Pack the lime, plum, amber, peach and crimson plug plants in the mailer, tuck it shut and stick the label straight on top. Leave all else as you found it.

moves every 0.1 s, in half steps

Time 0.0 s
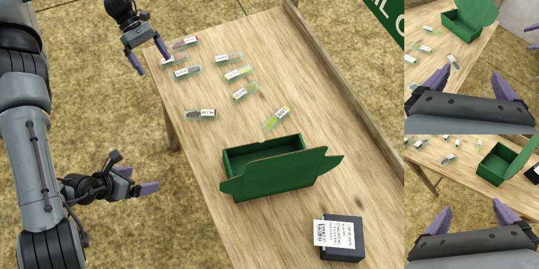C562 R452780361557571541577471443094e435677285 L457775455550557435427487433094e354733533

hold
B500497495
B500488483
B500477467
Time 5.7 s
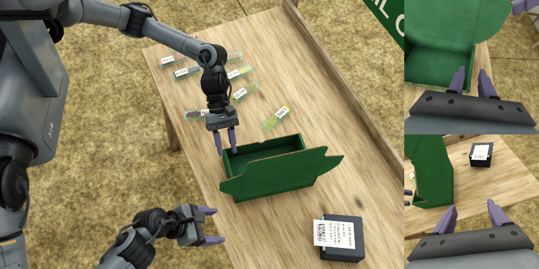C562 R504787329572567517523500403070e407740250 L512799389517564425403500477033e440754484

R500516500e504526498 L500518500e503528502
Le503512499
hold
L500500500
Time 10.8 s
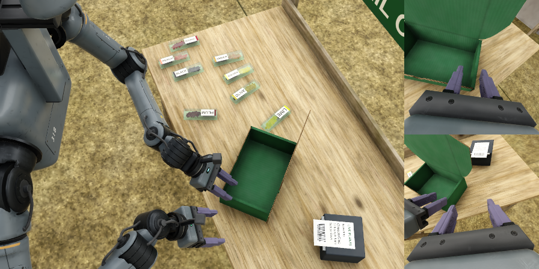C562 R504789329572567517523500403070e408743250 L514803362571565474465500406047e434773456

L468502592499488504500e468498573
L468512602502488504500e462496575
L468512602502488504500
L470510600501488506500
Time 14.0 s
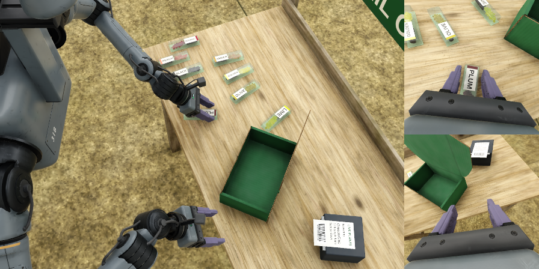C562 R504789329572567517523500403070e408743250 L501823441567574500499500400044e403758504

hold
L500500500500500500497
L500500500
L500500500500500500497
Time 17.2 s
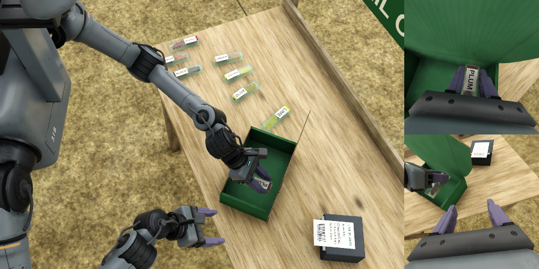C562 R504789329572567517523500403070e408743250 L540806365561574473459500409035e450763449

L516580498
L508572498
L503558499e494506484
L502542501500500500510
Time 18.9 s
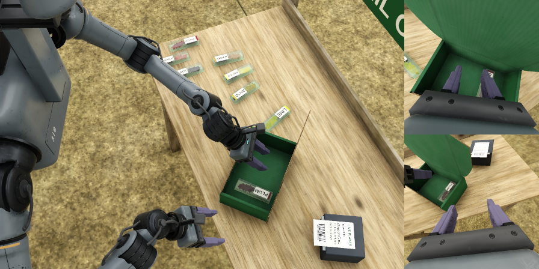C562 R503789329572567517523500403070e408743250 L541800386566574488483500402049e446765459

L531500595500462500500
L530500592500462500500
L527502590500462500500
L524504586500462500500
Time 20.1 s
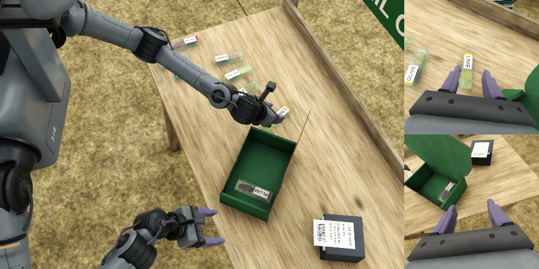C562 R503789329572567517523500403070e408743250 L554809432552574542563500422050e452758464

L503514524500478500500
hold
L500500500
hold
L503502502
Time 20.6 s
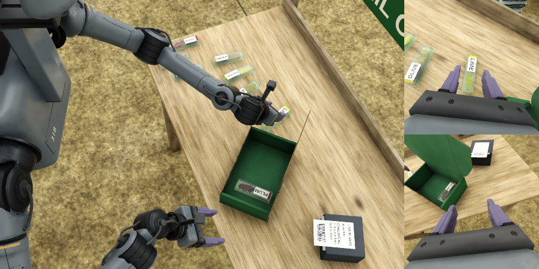C562 R503789329572567517523500403070e408743250 L554810434550574545568500426050e454757462

L518520512
L534538525500502500497e508498477
L539544531
L536542529
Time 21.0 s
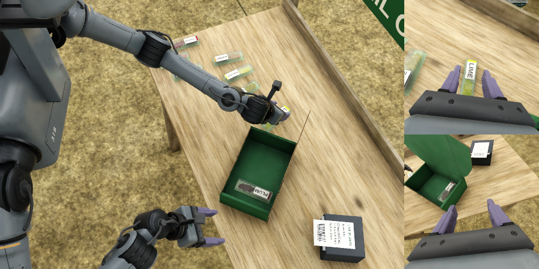C562 R503789329572567517523500403070e408743250 L560817439550574545567500426050e456757457

L528538523
L517532514500500500497
L507520507
L502506501500502500497
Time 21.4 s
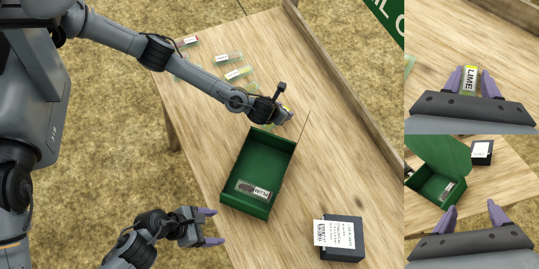C562 R503789329572567517523500403070e408743250 L565823442550574545567500426045e458755452

hold
L499500502500500500497
L500500500
L500500500500500500497
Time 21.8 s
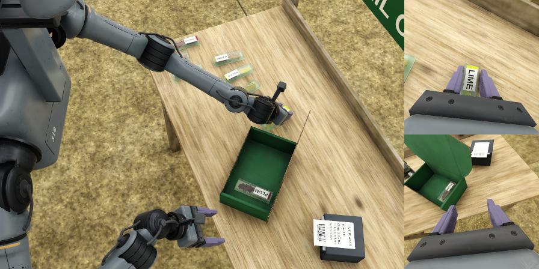C562 R503789329572567517523500403070e408743250 L564823443550574545567500426039e458755453

hold
L500500500500500500497
hold
hold
L501500498
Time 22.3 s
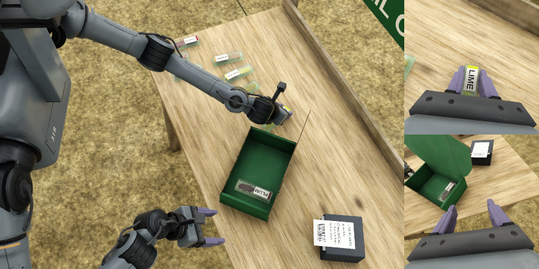C562 R503789329572567517523500403070e408743250 L565823442550574545567500426035e458755453

hold
hold
hold
L501470498
L501440496500502500500
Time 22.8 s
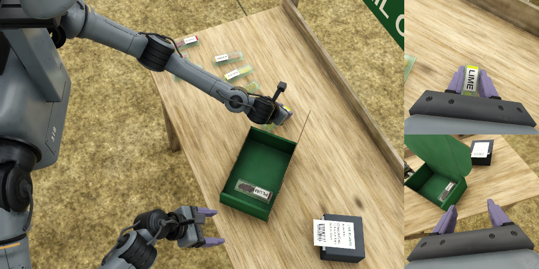C562 R503789329572567517523500403070e408743250 L565821442550574545567500426035e458755454

L497424486500508500500
L492418476500514500500
L487414458500522500500
L486416445500528500500
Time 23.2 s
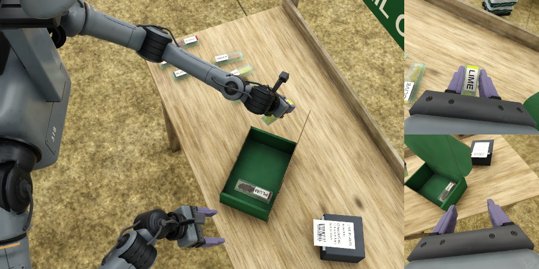C562 R503789329572567517523500403070e408743250 L563803436555574539558500419035e456755462

L484432437500532500500
L482450433500534500500
L481472432499536502500e483520493
L481488432499536502500e482522488
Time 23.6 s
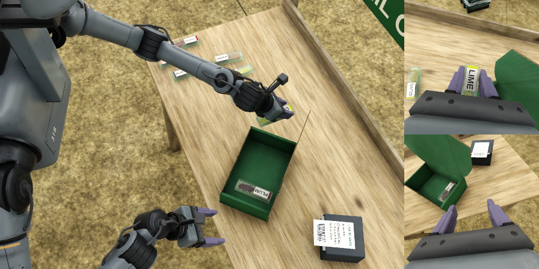C562 R503789329572567517523500403070e408743250 L559791422563574524535500406035e453758463

L480500429500536500500e483520489
L480508429500536500500e485516490
L479516431500536500500e486514488
L479516431500536500500e486514488
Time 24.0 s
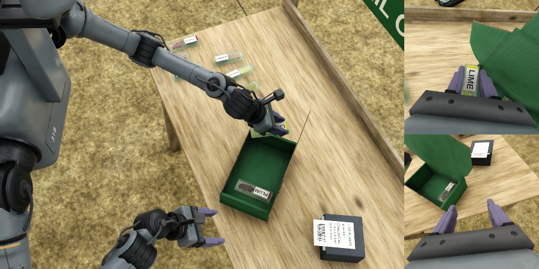C562 R504789329572567517523500403070e408743250 L555792406567574506508500400035e449762461

L479520431500536500500
L480520429498536499500
L479520431500536500500
L476520431500536500500
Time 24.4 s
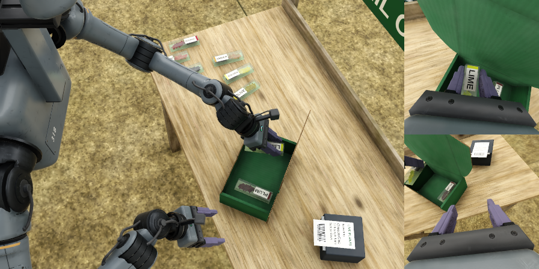C562 R503789329572567517523500403070e408743250 L550797391566574487481501402035e448764458

L476520431499536502500e496506481
L477520437499534502500e497506479
L486512460500522500500
hold
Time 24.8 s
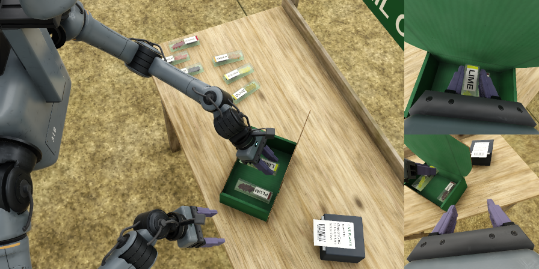C562 R503789329572567517523500403070e408743250 L545801378561574473459500409035e448764455

L500498500
hold
L501506498
L509536497
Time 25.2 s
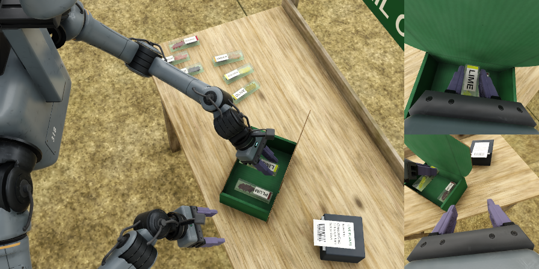C562 R503789329572567517523500403070e408743250 L545801378561574472458500409035e448764455

L516566494
L513578494
L509572497
L504558501e496504485
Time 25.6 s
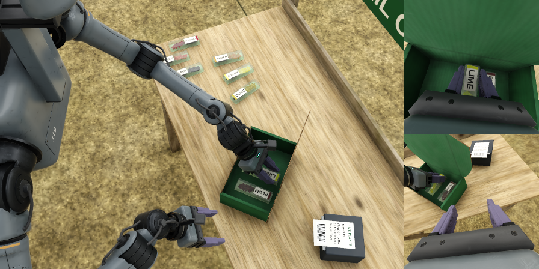C562 R503789329572567517523500403070e408743250 L548817377561575472458500409035e449763452

L502542501500500500509
L498522499
L500506500
hold
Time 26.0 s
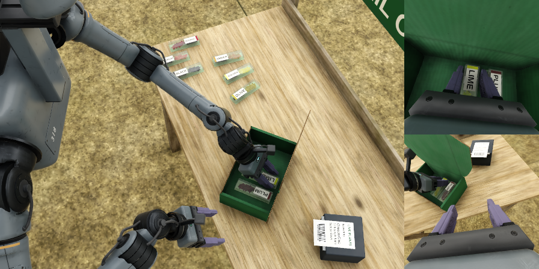C562 R503789329572567517523500403070e408743250 L548822377561574472458500409044e449764450

hold
hold
L496464502
L488428507
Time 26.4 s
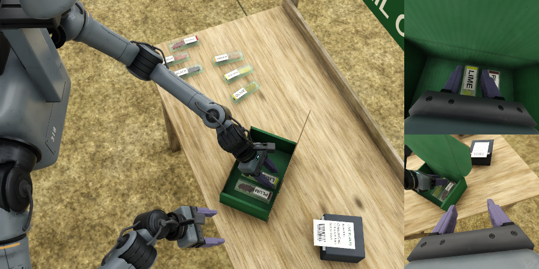C562 R503789329572567517523500403070e408743250 L548817377561574472458500409044e449764451

L477414516
L466420530500498500506e474514536
L462440554500496500500
L467462579500494500500
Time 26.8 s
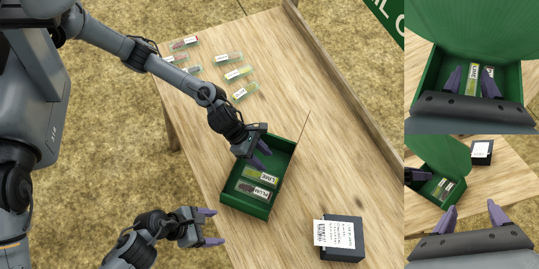C562 R503789329572567517523500403070e408743250 L540801386562574474460500408044e443766460

L473480595500494500500
L477492600500494500500e453512555
L477498600499492502500
L478498598499492502500
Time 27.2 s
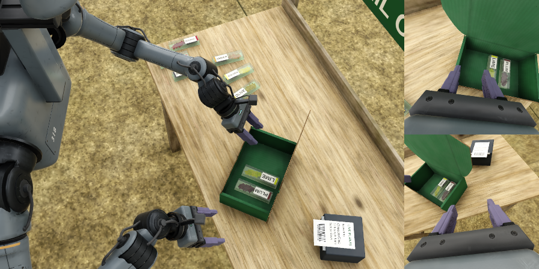C562 R503789329572567517523500403070e408743250 L535799408563574477465500406050e433769473

L480494599500492500500
L478494601500492500500e456494552
L477498600502490501500e453492548
L478502598502488501500e454488551
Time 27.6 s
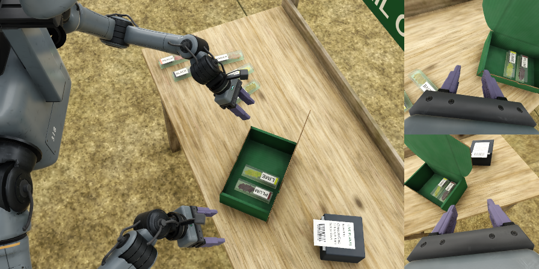C562 R503789329572567517523500403070e408743250 L530798430564574481472500404050e424767485

L480504599500486500500e454484551
L480508602500484500500e451484549
L478510601500480500500e450482546
L477514600500476500500e449482541
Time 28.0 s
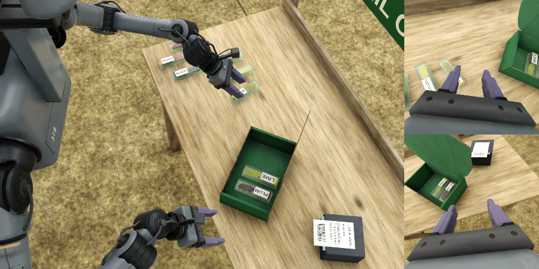C562 R503789329572567517523500403070e408743250 L525800453566574490486500401050e413763496

L478516601500476500500e451482534
L478518601500474500500
L478520601500472500500
L477520600500474500500
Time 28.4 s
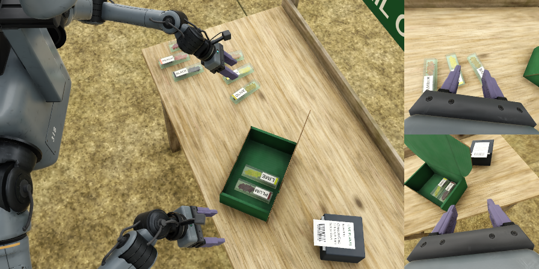C562 R503789329572567517523500403070e408743250 L520804475567574503506499400050e402759503

L478520598502474501500e462484521
L477518600502472501500e465488513
L477520600500472500500e468486512
L478518594501476498500e474484514
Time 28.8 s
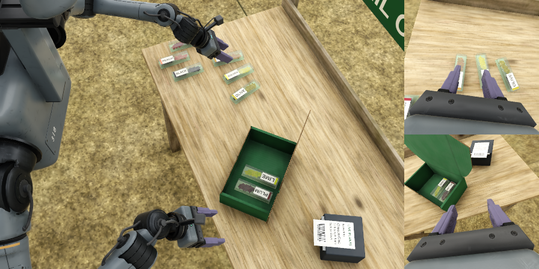C562 R503789329572567517523500403070e408743250 L515809497565574517526500403050e395755507

L487510559501484498500
L496502517500494500500
L501500498
hold
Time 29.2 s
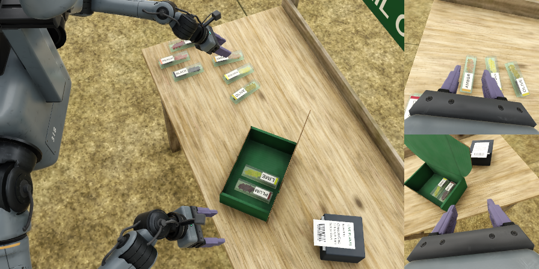C562 R504789329572567517523500403070e408743250 L514809502564574520530500405050e393754508

L503504502
L522520507
L541538511500500500497
L550542514
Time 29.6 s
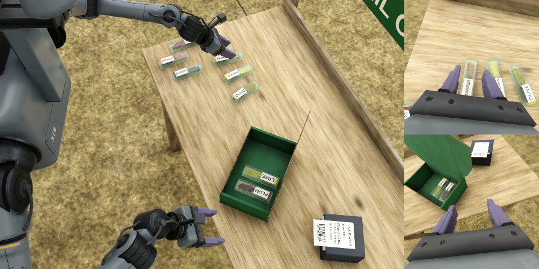C562 R503789329572567517523500403070e408743250 L520815504564574520530500405050e397756506

L548542515
L534540511500500500497
L520534506
L508520503500500500497
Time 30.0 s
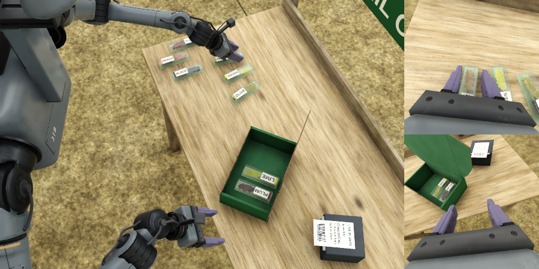C562 R503789329572567517523500403070e408743250 L527823506564575520530500405041e405759503

hold
L499500502500500500497
hold
L500500500500500500497
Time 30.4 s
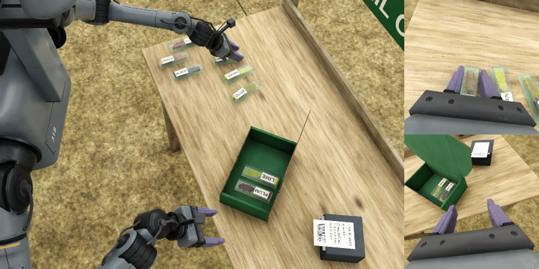C562 R503789329572567517523500403070e408743250 L527823506564574520530500405036e406759503

hold
L500500500500500500497
hold
L500496500
L501472498e496498502
L503446492500502500500e496494507
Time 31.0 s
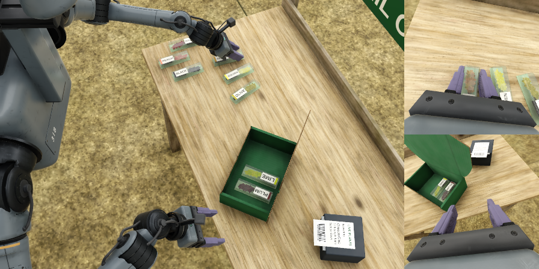C562 R503789329572567517523500403070e408743250 L527821506564574520530500405035e405759503

L509438465500510500500e501494506
L514446435500518500500e512498501
L520460408500526500500e522504493
L522472395500530500500e527508484
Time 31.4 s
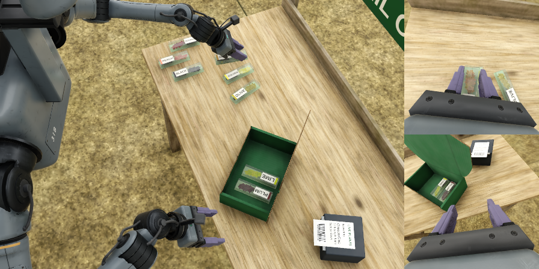C562 R503789329572567517523500403070e408743250 L530809493566574512518500402035e407758503

L523476393500530500500e532510481
L523476393500530500500e539510478
L523476393500530500500e541512474
L523476393500530500500e543512471
